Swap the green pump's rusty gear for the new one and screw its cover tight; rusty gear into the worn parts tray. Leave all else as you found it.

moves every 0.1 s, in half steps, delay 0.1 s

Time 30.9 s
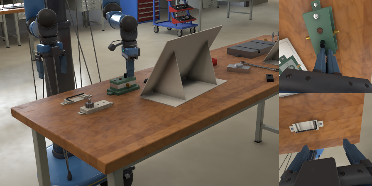C520 R414617623500600500428500430094e383577695 L492631665500600499457500590008e469570742

L500500502500390500500
L500500502500390498500
L500500502502390500500
L500500502502398500510
L500500502500436500506
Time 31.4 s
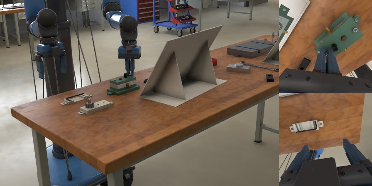C520 R414617623500600500428500430094e383577695 L492631665500600500400500499008e469570741

hold
hold
L500498500500508500500
L500498500500546500500
L500498500500588500500
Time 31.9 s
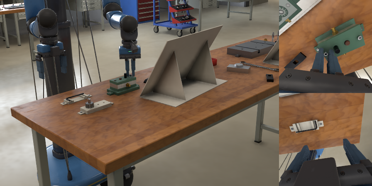C520 R414617623500600500428500430094e383577695 L492631665500600500400500505014e469570742

L500500500500606500500
L500500500500610500500
L500500500500610500500
L500500500500610500500
L500500500500610500500
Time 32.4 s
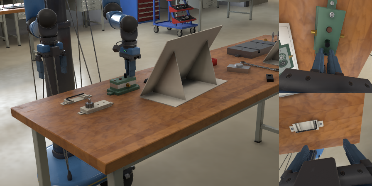C520 R414617623500600500428500430094e383577695 L492631665500600500453500588014e469570741

L500498500498610500500
L500498500498610500500
L498500500500610500500
L498500500500608500500
L500500500500608500500
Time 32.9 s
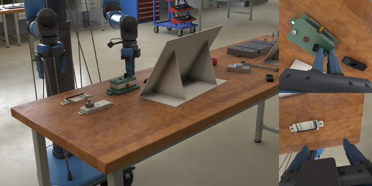C520 R414617623500600500428500430094e383577695 L492631665500600499552501585014e469570742

L500500500500610500500
L500500500500610500500
L500498502500610500500
L500498502500610500500
L500500500500610500500
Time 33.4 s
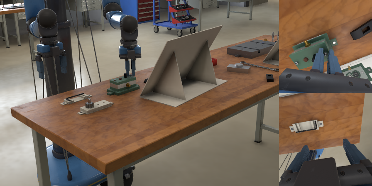C520 R414617623500600500428500430094e383577695 L492631665499600500600501508014e469570741

L500500500500610500500
L500500500500610500500
L500500500500608500500
L500498500500608500500
L500498500498610500500
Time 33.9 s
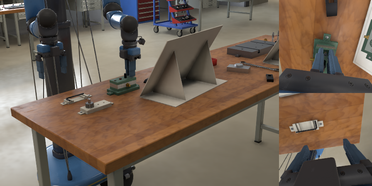C520 R414617623500600500428500430094e383577695 L492631665500600501548501412014e469570741

L500500500498610500500
L500500500500610500500
L500500500500610500500
L500500500500610500486
L500500502500610500500
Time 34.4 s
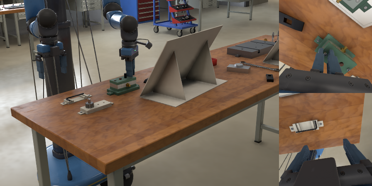C520 R414617623500600500428500430094e383577695 L492631665500600501457501410014e469570741

L500498500498602500500
L500498500498562500500
L498500500500522500500
L500500502
hold
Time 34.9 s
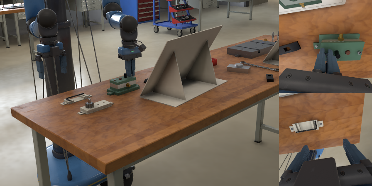C520 R414617623500600500428500430094e383577695 L492631665500600500414500450009e469570741

hold
hold
L500500502500452500500
L500500502500406500500
L500500502502392500500
L500500502502392500500
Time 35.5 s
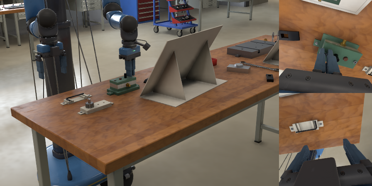C520 R414617623500600500428500430094e383577695 L492631665500600500454500411009e469570741

L500500502500392500500
L500500502500390500500
L500500502502390500500
L500500500502390500500
L500500500500390500500
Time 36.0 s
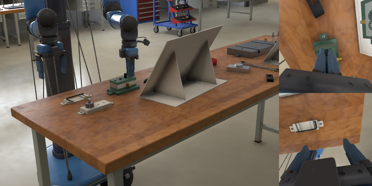C520 R414617623500600500428500430094e383577695 L492631665500600500544500410009e469570741

L500500500500392500500
L500500500500390500500
L500500500500390500500
L500500500500390500500
L500500500500390500500
